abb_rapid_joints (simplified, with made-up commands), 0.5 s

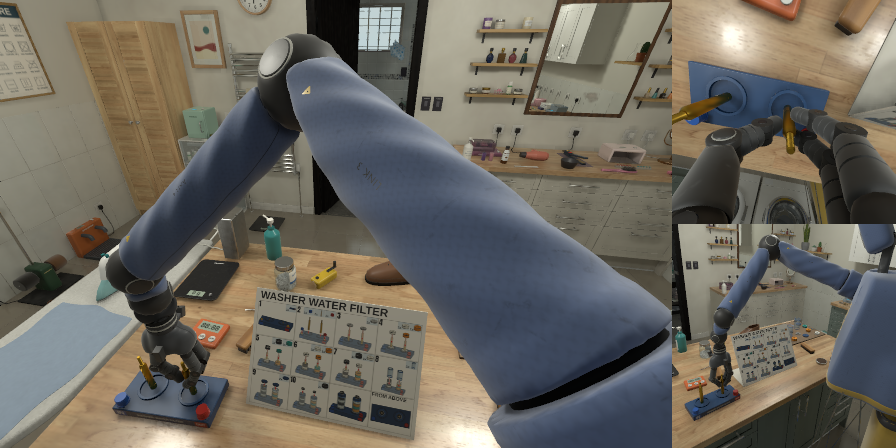R joints 113 -12 -133 95 -40 18 -60, 674 219 104, 0 1 -100, -24 -97 -1, 4, tips 0 -13 177, 15 17 178, -15 11 178. Torso joints 820. Base. Camera 146 -24 800, 83 -22 -51, -25 -97 0
MoveAbsJ [112.8,-11.5,-133.3,95.0,-40.4,18.2,-59.8], v10, fine, tool0;
g_MoveTo 4.1;
Set_thumb [0.0,-12.5,176.8];
Set_index [15.2,17.5,178.2];
Set_middle [-15.2,10.7,178.5];
Set_torso [820.5];
Set_base [0.0,0.0,0.0];

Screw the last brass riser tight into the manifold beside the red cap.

MoveAbsJ [108.3,-7.8,-127.1,94.1,-49.1,15.0,-26.5], v50, fine, tool0;
g_MoveTo 0.0;
Set_thumb [0.0,-5.7,173.6];
Set_index [15.2,9.9,175.8];
Set_middle [-15.2,6.2,176.2];
